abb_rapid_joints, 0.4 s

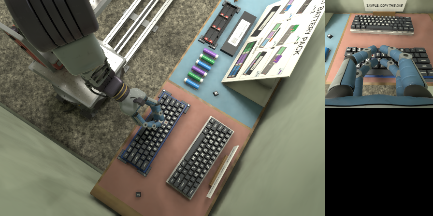R joints 31 53 141 -28 -66 81, 666 -155 77, 81 2 -59, 4 -100 2, 5, tips 18 -11 146, 18 10 146, -18 11 146, -18 -10 146. Torso joints 546. Camera 771 -305 926, -13 23 -97, 84 54 2
MoveAbsJ [30.8,52.9,140.9,-28.0,-65.6,80.8], vmax, fine, tool0;
g_MoveTo 5.4;
Set_thumb [18.4,-11.3,146.3];
Set_index [18.4,10.0,146.4];
Set_middle [-18.4,10.5,146.3];
Set_ring [-18.4,-9.7,146.4];
Set_torso [546.1];

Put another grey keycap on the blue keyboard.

MoveAbsJ [25.5,51.8,136.0,-38.0,-58.8,82.9], vmax, fine, tool0;
g_MoveTo 23.1;
Set_thumb [18.4,-19.6,146.4];
Set_index [18.4,19.6,146.7];
Set_middle [-18.4,20.1,146.6];
Set_ring [-18.4,-19.9,146.8];
